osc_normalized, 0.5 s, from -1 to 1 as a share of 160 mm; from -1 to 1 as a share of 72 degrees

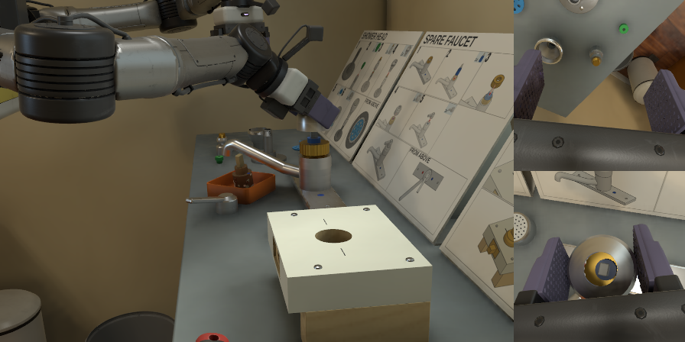R 646 -190 142, 75 24 -62, 32 -95 1, 58. L 537 73 227, 3 -6 -100, -89 -45 0, 94. Camera 465 -1090 294, 8 96 -26, 99 -9 -4

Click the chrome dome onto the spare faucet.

[-0.001, 0.004, -0.104, 0.000, 0.000, 0.000, -0.02, 0.000, 0.000, 0.000, 0.000, 0.000, 0.000, -1.00]
